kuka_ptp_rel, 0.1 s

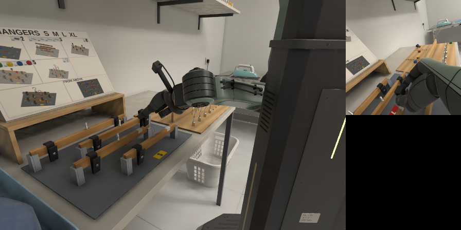R joints -125 -3 107 -62 -100 145, 50 444 125, 22 76 -61, 96 -28 0, 5, tips 20 40 148, 22 73 150, 8 54 76, -13 52 67. Torso joints 683. Base. Camera -542 345 346, 93 1 -36, 1 -100 2

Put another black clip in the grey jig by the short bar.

PTP_REL {A1 0.13, A2 0.05, A3 -0.06, A4 -0.03, A5 -0.29, A6 0.19}
GRIP(0.0)
SET_base({forward 1.7, left 0.0, turn_left 0.58})
